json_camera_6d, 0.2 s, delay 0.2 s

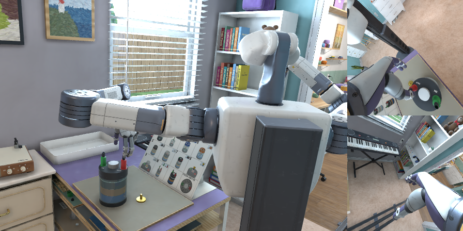R 479 -104 1367, -7 96 26, 4 -25 97, 96, tips 15 -12 123, 21 106 124, 4 106 125, -13 107 122, -28 104 102. L -211 131 1105, -23 87 44, -59 -49 65, 74, tips 15 -2 124, 23 -92 125, 6 -91 125, -10 -41 62, -22 -40 57. Camera 710, 7 -96 -26
{"right": {"position": [0.479, -0.104, 1.367], "rotation": [-0.997, -0.074, 0.021, 0.040, -0.254, 0.966], "gripper": 0.096, "thumb": [0.015, -0.012, 0.123], "index": [0.021, 0.106, 0.124], "middle": [0.004, 0.106, 0.125], "ring": [-0.013, 0.107, 0.122], "little": [-0.028, 0.104, 0.102]}, "left": {"position": [-0.211, 0.131, 1.105], "rotation": [-0.774, 0.113, -0.622, -0.590, -0.485, 0.645], "gripper": 0.074, "thumb": [0.015, -0.002, 0.124], "index": [0.023, -0.092, 0.125], "middle": [0.006, -0.091, 0.125], "ring": [-0.010, -0.041, 0.062], "little": [-0.022, -0.040, 0.057]}}

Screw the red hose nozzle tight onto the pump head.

{"right": {"position": [0.479, -0.104, 1.366], "rotation": [-0.997, -0.074, 0.024, 0.042, -0.255, 0.966], "gripper": 0.096, "thumb": [0.015, -0.012, 0.123], "index": [0.021, 0.106, 0.124], "middle": [0.004, 0.106, 0.125], "ring": [-0.013, 0.107, 0.122], "little": [-0.028, 0.104, 0.102]}, "left": {"position": [-0.213, 0.129, 1.069], "rotation": [-0.657, 0.155, -0.738, -0.709, -0.458, 0.536], "gripper": 0.075, "thumb": [0.015, -0.001, 0.124], "index": [0.023, -0.092, 0.125], "middle": [0.006, -0.092, 0.125], "ring": [-0.010, -0.040, 0.066], "little": [-0.021, -0.040, 0.058]}}
